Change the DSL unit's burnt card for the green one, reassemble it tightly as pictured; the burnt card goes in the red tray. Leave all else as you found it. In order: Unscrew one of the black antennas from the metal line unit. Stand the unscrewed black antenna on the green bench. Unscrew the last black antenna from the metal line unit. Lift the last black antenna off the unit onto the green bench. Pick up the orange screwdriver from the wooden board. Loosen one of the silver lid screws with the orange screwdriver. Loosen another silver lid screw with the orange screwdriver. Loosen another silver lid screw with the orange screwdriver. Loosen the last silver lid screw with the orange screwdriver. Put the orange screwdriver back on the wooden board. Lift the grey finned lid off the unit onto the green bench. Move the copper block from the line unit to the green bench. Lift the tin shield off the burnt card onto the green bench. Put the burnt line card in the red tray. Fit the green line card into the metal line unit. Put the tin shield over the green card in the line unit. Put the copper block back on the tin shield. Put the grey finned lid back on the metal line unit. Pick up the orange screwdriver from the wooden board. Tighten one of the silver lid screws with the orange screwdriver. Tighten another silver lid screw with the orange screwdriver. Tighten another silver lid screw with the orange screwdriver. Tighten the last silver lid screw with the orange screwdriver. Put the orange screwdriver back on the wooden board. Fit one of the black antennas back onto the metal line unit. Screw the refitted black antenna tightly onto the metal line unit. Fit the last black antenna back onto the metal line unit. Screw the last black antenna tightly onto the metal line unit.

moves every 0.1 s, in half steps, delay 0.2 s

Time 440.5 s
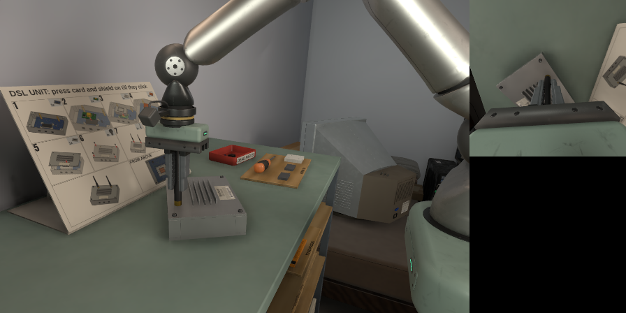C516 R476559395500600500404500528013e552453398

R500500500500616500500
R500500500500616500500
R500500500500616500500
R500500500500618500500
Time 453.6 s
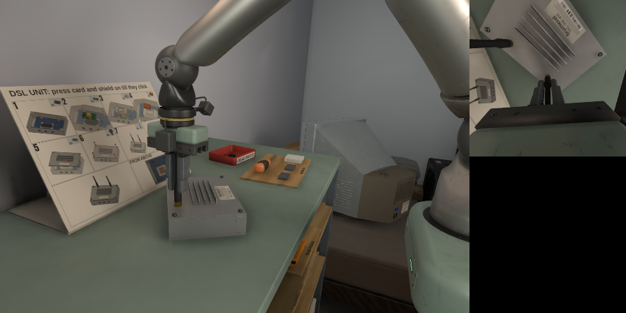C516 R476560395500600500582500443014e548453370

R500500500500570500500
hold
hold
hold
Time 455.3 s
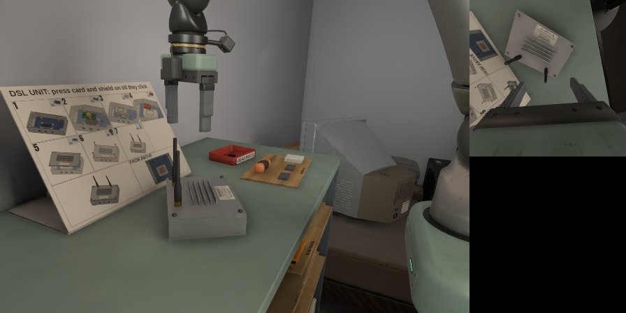C516 R480528397500600500571500429091e563442370

R539476516500404500500
R536476516501404499500
R533478516501404499500
R533480513499410499500
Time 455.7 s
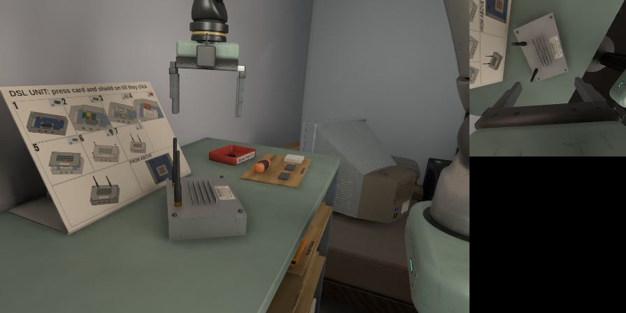C516 R490522401499600500600501506110e573436376

R529482511499432499500
R525484510500456500500
R515488508500478500500
R508494503
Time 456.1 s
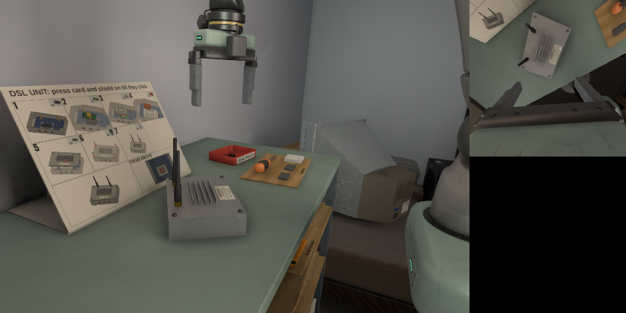C516 R497517404500600500576500565110e580434379

hold
R501500501
R501500501
hold
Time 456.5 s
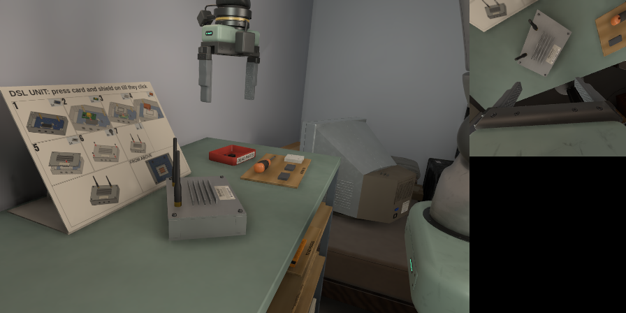C516 R499516405500600500570500572110e583433379

hold
hold
hold
hold
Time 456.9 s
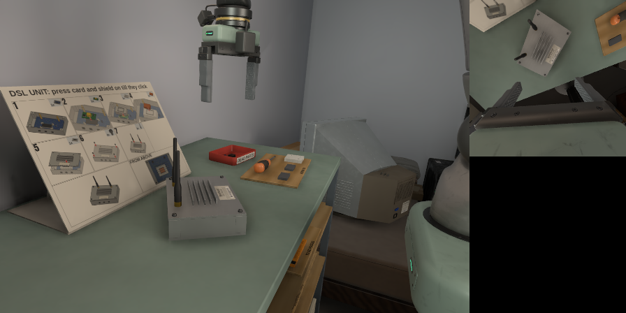C516 R499516405500600500570500572110e583433379

hold
hold
hold
hold
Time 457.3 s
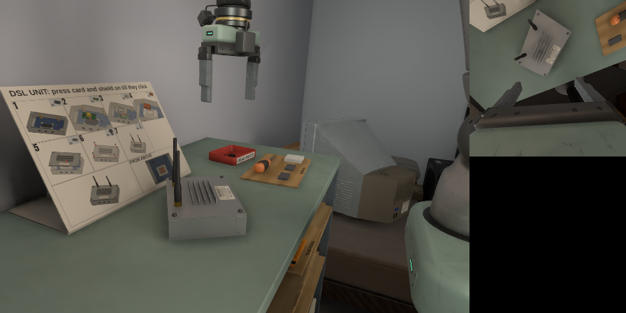C516 R499516405500600500570500572110e583433379

done
